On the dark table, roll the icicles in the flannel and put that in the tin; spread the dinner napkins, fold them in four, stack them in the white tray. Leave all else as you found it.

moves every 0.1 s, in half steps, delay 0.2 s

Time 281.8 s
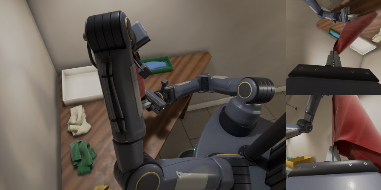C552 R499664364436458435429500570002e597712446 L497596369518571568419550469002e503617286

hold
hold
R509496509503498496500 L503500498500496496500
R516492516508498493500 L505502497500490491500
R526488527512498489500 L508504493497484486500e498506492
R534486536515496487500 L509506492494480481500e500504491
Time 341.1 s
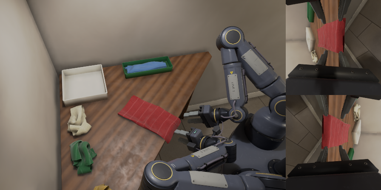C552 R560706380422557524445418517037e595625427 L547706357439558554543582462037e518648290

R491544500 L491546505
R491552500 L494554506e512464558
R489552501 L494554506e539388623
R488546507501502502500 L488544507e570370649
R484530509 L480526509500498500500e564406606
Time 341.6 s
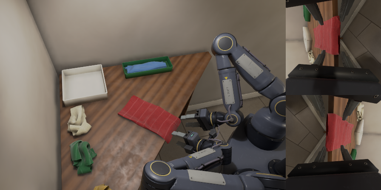C552 R557716380422558524445418517052e589637427 L545717358439557555543582462052e521641303

R480512509500500500500 L475510509e547440556
R478504510e509482504 L477506508e539452538
R476504514e507478501 L479504512e550450548
R477502513e506480499 L479502512e557454553
R483500510e504484500 L483500510e553462546
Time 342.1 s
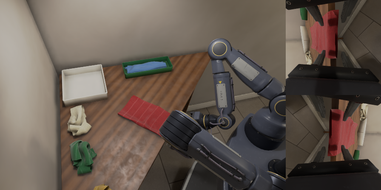C552 R552722383422557525446418517052e589638427 L539723361438557554543582462052e536622323

R490500506e504490500 L490500506e534480527
hold
R502498499
hold
hold
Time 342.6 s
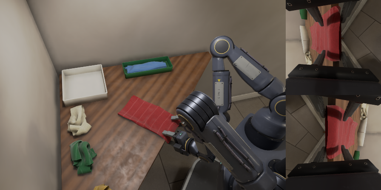C552 R548723385422557525445418517052e590636427 L536723363439557554543582462052e543617330

hold
hold
L501498497e508498507
Le508498507
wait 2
R502498499500500500514 L500500500500500500514
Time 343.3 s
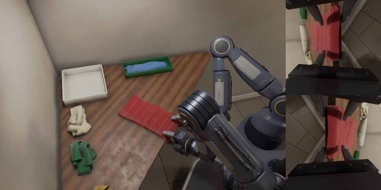C552 R548723385422557525445418517052e590636427 L536723363438557554543582462052e544616330

hold
L502498499
hold
hold
hold
R497500499
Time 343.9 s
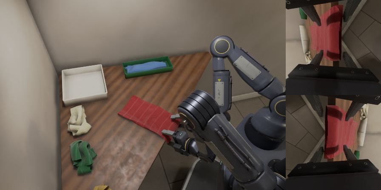C552 R548723385422557524445418517066e590636427 L536723363439558554543582462066e544616330

R491502500
R491502500
hold
hold
hold
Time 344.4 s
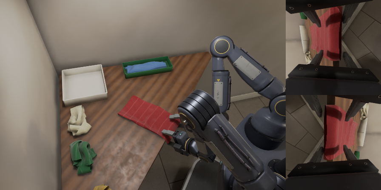C552 R547723385422557525445418517066e590636427 L536723363438557554543582462066e544616330

R500500500497502495508 L497502502496498497508
R498500501496504489500 L493502504492496493500
R497500502496504484500 L492502507489496488500
R496502500496504484500 L492504507489496485500
R494502501496502489500 L490504506492498491500
R493504504497500495500 L491504505497498495500
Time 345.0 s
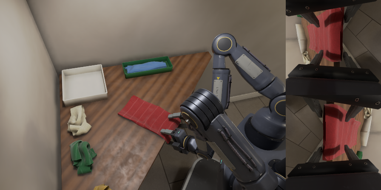C552 R546724386428565525439424521074e592631426 L534724364441565548549576458074e546611327

R495502503 L495502503
L500500500500500500500
R502498499
hold
R502498499
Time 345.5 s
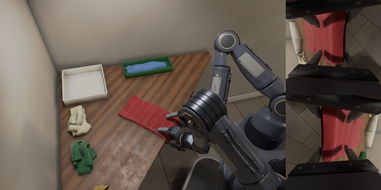C552 R545724386431568524436427523074e593630427 L533725365443568546552573457074e546610326

R502494499 L502494499
R502488499 L502488499
R505486497 L505486497
R508486493 L508486493
R508486493 L508486493
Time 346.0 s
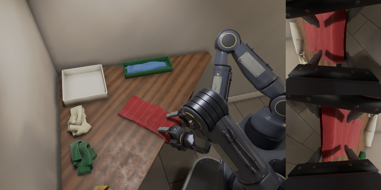C552 R545723386431568524436427523074e593628427 L533723365443568546552573457074e546609326

R507484496 L507484496
R507484496 L508484498
R505484497 L505484497
R503484498 L503484498
R502484499 L502482499
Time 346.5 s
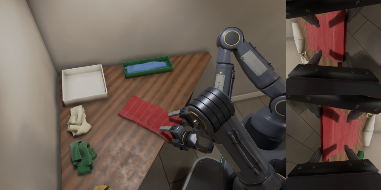C552 R547719385431568524436427523074e594625426 L535719364443568546552574457074e548605324

R500484500 L500484500
R499484498 L500486500
R499490498 L500490500
hold
hold
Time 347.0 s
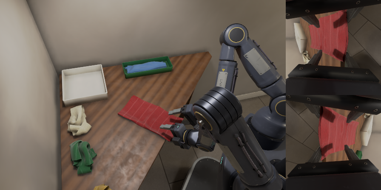C552 R547715385431568524436427523074e597621426 L535715364443568546552573457074e551601321

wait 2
R502498499500500500496 L502500499500500500496
R503500498 L503500498
L503500498
R503500498500500500496 L503500498
R503500498500500500496 L503500498500500500496
R503502498500500500496 L503500498
